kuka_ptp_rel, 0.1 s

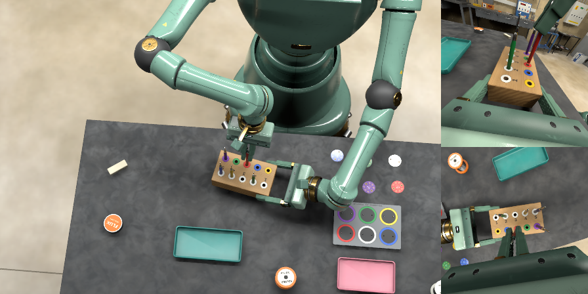R joints 104 32 -85 103 -142 112 41, 554 -132 133, 34 -5 -94, -14 -99 0, 7. L joints 69 -1 -41 38 131 -94 122, 589 -78 33, -20 -92 -34, -98 21 0, 90. Torso joints 275. Camera 1167 -105 1945, -33 -5 -94, -8 100 -3

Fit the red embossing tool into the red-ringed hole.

R: PTP_REL {A1 -0.20, A2 0.15, A3 -0.04, A4 0.18, A5 -0.10, A6 -0.15, A7 0.11}
R: GRIP(0.0)
L: GRIP(70.0)
